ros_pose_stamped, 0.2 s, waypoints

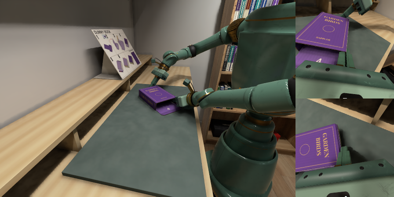R 592 -230 59, 60 23 -77, 35 -94 0, 0. L 492 -60 41, 32 -85 -42, -94 -35 -1, 2. Base. Camera 737 589 384, -13 -89 -44, -99 15 -1
right_pose: {position: {x: 0.5923, y: -0.2303, z: 0.0590}, orientation: {x: -0.925, y: -0.169, z: -0.335, w: 0.062}}
right_gripper: {position: 0.0000}
left_pose: {position: {x: 0.4923, y: -0.0600, z: 0.0408}, orientation: {x: 0.691, y: -0.481, z: 0.446, w: 0.305}}
left_gripper: {position: 0.0022}
base: {forward: 0.0000, left: 0.0000, turn_left: 0.000}

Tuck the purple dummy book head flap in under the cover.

right_pose: {position: {x: 0.5955, y: -0.2374, z: 0.0752}, orientation: {x: -0.924, y: -0.169, z: -0.335, w: 0.065}}
left_pose: {position: {x: 0.4930, y: -0.0623, z: 0.0396}, orientation: {x: 0.692, y: -0.483, z: 0.441, w: 0.305}}
left_gripper: {position: 0.0000}
